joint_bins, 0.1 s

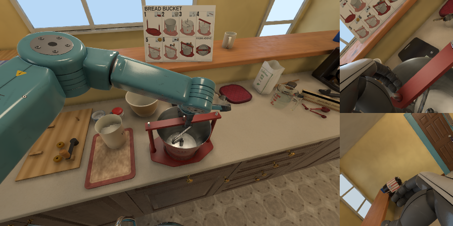R joints 64 71 -32 127 16 -95 145, 506 -446 530, 99 0 -14, 0 -100 0, 40, tips 15 19 124, 21 74 125, 4 74 125. L joints 101 3 -106 96 62 -88 113, 464 -20 198, -1 2 -100, -96 -29 1, 46, tips 15 -16 124, 24 -77 125, 7 -77 126. Torso joints 432. Base. Head 5 46. Camera 113 7 590, 70 6 -72, 8 -100 0

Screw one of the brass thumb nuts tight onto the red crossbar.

128 128 128 128 128 128 128 107 128 128 128 128 128 128 128 128 128 131 129 131 129 131 125 126 123 128 128 128 128 128 128 128 128 128 128 128 128 128 128 128
